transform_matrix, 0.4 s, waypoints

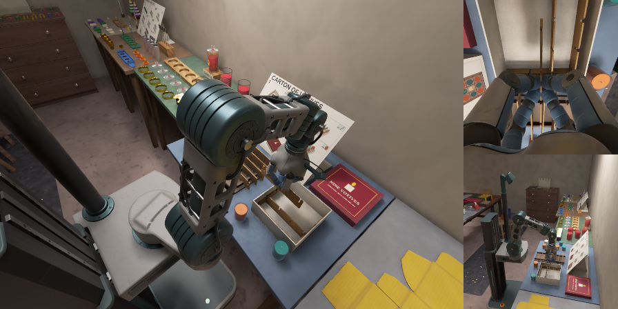R 428 -164 132, -1 1 -100, -65 76 1, 4, tips 0 -11 157, 12 0 157, 0 12 157, -11 0 157. Base. Camera 18 -337 694, 48 49 -73, 74 -67 4
matrix: -0.756 -0.654 -0.006 0.428 -0.654 0.756 0.010 -0.164 -0.002 0.011 -1.000 0.132; gripper: 0.004; thumb: 0.000 -0.011 0.157; index: 0.012 0.000 0.157; middle: 0.000 0.012 0.157; ring: -0.011 0.000 0.157
base: 0.000 0.000 0.000

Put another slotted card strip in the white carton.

matrix: -0.757 -0.653 -0.001 0.451 -0.653 0.757 0.003 -0.230 -0.001 0.003 -1.000 0.126; gripper: 0.000; thumb: 0.000 0.004 0.148; index: -0.009 0.000 0.143; middle: 0.000 -0.009 0.143; ring: 0.009 0.000 0.144
